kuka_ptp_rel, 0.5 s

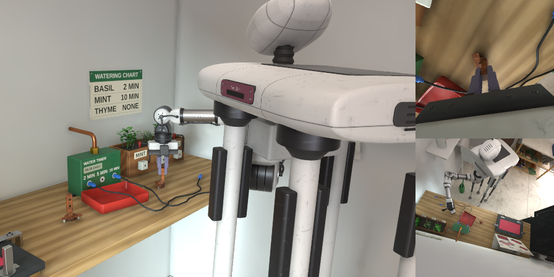R joints 35 103 -92 97 -77 87 70, 749 127 65, -1 0 -100, -15 -99 0, 12. Torso joints 599. Base. Camera -657 545 554, 89 -38 -23, -38 -92 5

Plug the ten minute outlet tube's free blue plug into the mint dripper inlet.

PTP_REL {A1 0.06, A2 -0.04, A3 -0.05, A4 -0.01, A5 -0.12, A6 -0.10, A7 -0.08}
GRIP(43.4)
